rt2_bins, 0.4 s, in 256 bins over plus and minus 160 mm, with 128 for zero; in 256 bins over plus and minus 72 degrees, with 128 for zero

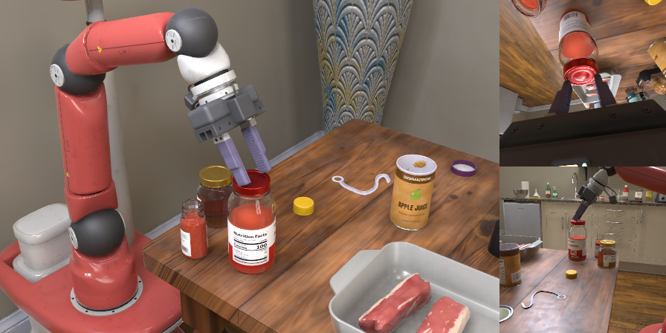R 509 -1 177, 52 1 -86, -2 100 0, 40. Camera 1038 -619 649, -57 66 -50, 76 65 -1

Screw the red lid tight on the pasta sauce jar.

0 128 127 128 127 128 78 162
